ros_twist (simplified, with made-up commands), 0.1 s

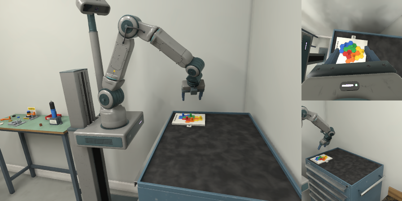R 493 107 136, -9 57 -82, 99 16 0, 80. Base. Camera 514 -874 410, -24 93 -27, 97 23 -7

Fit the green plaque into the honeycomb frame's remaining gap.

twist: {linear: {x: 0.000, y: 0.001, z: 0.003}, angular: {x: 0.00, y: 0.00, z: 0.00}}
gripper: {position: 0.080}
cmd_vel: {linear: {x: 0.000, y: 0.000}, angular: {z: 0.00}}
